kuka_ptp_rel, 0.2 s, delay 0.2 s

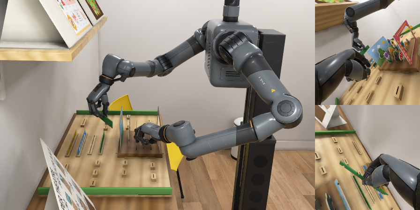R joints 51 15 -55 88 37 -81 36, 565 94 179, -18 -11 -98, 83 52 -21, 0, tips 16 34 125, 24 47 118, 6 47 117, -12 33 67. L joints -40 45 -5 115 -55 27 80, 376 238 122, 41 -34 -85, -66 54 -53, 5, tips 19 -52 119, 26 -73 125, 6 -73 125, -12 -33 68. Torso joints 811. Base. Camera 301 1515 704, 2 -95 -31, -100 -3 3

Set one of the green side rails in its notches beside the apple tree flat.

R: PTP_REL {A1 -0.01, A2 0.88, A3 0.40, A4 3.21, A5 3.23, A6 -0.06, A7 -5.55}
L: GRIP(4.4)
